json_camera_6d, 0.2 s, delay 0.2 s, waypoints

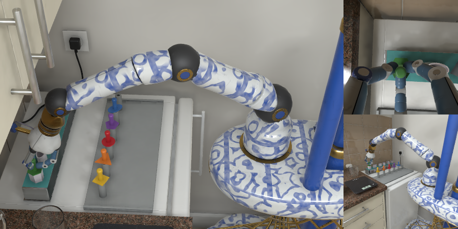R -390 138 1507, -41 67 61, 46 -43 78, 10, tips 0 -13 146, 12 6 145, -11 6 145. Base. Camera 2091, 0 -74 -68
{"arm": {"position": [-0.390, 0.138, 1.507], "rotation": [-0.784, -0.606, 0.135, 0.463, -0.426, 0.778], "gripper": 0.010, "thumb": [0.000, -0.013, 0.146], "index": [0.012, 0.006, 0.145], "middle": [-0.011, 0.006, 0.145]}, "base": [0.000, 0.000, 0.000]}

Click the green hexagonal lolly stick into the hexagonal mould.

{"arm": {"position": [-0.390, 0.137, 1.506], "rotation": [-0.786, -0.603, 0.137, 0.464, -0.429, 0.775], "gripper": 0.012, "thumb": [0.000, -0.014, 0.146], "index": [0.013, 0.006, 0.145], "middle": [-0.012, 0.007, 0.145]}, "base": [0.000, 0.000, -0.001]}
